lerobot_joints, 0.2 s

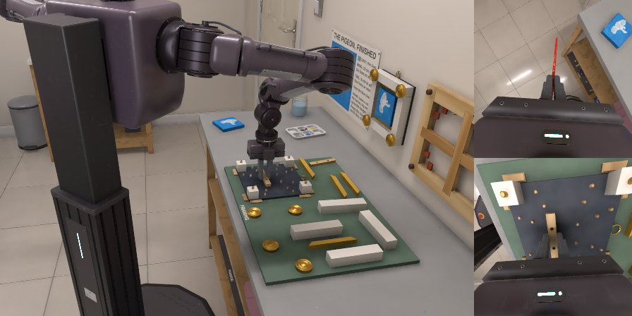R joints 77 55 -110 111 -63 -17 98, 373 -232 41, -1 0 -100, 70 -71 0, 15. L joints -29 97 16 126 -59 -21 135, 440 362 197, 41 8 -91, 18 -98 0, 3. Torso joints 760. Base. Camera -651 -784 725, 74 48 -47, 55 -84 1
{"right_j1.pos": 76.9, "right_j2.pos": 55.1, "right_j3.pos": -110.2, "right_j4.pos": 110.6, "right_j5.pos": -63.1, "right_j6.pos": -17.4, "right_j7.pos": 98.2, "right_grip.pos": 13, "left_j1.pos": -29.1, "left_j2.pos": 97.2, "left_j3.pos": 16.4, "left_j4.pos": 126.2, "left_j5.pos": -58.5, "left_j6.pos": -21.0, "left_j7.pos": 135.3, "left_grip.pos": 3, "t1.pos": 760.3, "forward.pos": 0.0, "left.pos": 0.0, "turn_left.pos": 0.0}

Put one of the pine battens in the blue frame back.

{"right_j1.pos": 76.4, "right_j2.pos": 54.9, "right_j3.pos": -110.4, "right_j4.pos": 110.1, "right_j5.pos": -62.5, "right_j6.pos": -17.7, "right_j7.pos": 97.8, "right_grip.pos": 0, "left_j1.pos": -29.1, "left_j2.pos": 97.3, "left_j3.pos": 16.4, "left_j4.pos": 126.2, "left_j5.pos": -58.5, "left_j6.pos": -21.0, "left_j7.pos": 135.3, "left_grip.pos": 0, "t1.pos": 760.3, "forward.pos": 0.0, "left.pos": 0.0, "turn_left.pos": 0.0}
